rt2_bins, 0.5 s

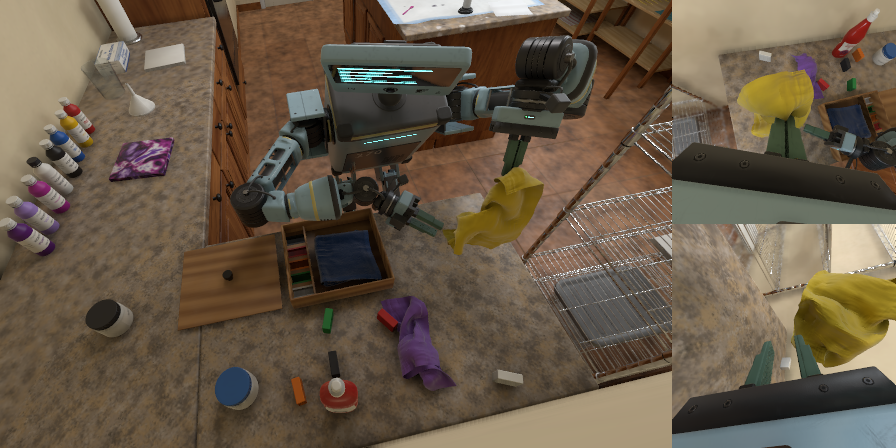R 510 23 1054, 59 77 -25, 16 20 97, 30. L 539 126 1269, 51 -25 -82, -43 -90 0, 2. Base. Camera 932 -287 1763, -57 7 -82, 19 98 -5

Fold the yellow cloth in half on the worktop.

0 142 140 132 130 129 121 186 128 128 128 128 128 128 255 128 128 128
